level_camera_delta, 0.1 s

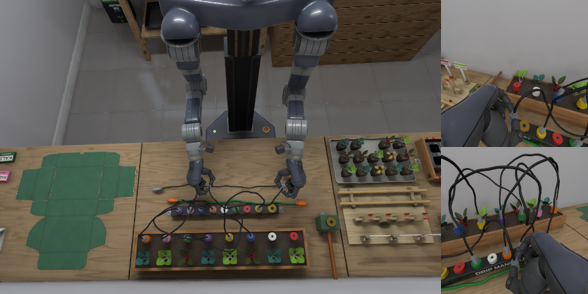R -95 1041 239, 53 77 -36, -54 -2 -84, 3, tips 18 34 106, 18 59 108, 6 45 63, -10 43 55, -22 42 51. L 168 985 213, -49 79 -38, -60 2 80, 3, tips 18 -34 106, 19 -59 108, 6 -45 62, -10 -43 56, -22 -42 51. Base. Camera 1143, -5 93 37, 100 5 0

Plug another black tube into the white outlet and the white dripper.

R511495486497518496497t500505497i501495498m500500500r500500500l501500500 L492492471497492504497t500496497i501504498m500500500r500500500l501501500 B500500500
